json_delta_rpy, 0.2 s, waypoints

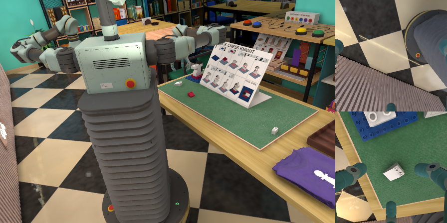R 489 -296 119, 0 0 -100, -98 19 0, 78, tips 0 -48 147, 40 23 146, -40 23 146. L 343 295 252, 0 0 -100, 0 -100 0, 142, tips 0 82 147, 71 -41 147, -71 -41 147. Base. Camera -985 -262 702, 85 5 -52, 0 -100 -10

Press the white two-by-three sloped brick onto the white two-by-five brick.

{"right": {"position": {"x": -30.4, "y": 31.4, "z": -29.3}, "rotation": {"roll": 0.3, "pitch": 0.5, "yaw": -16.7}, "thumb": {"thumb_x": 0.0, "thumb_y": 0.7, "thumb_z": 0.0}, "index": {"index_x": -0.2, "index_y": -0.5, "index_z": 0.4}, "middle": {"middle_x": 0.2, "middle_y": 0.1, "middle_z": 0.4}}, "left": {"position": {"x": 0.2, "y": -0.3, "z": -0.1}, "rotation": {"roll": 0.0, "pitch": -0.1, "yaw": 0.0}}, "base": {"forward": -0.1, "left": 0.0, "turn_left": 0.0}}
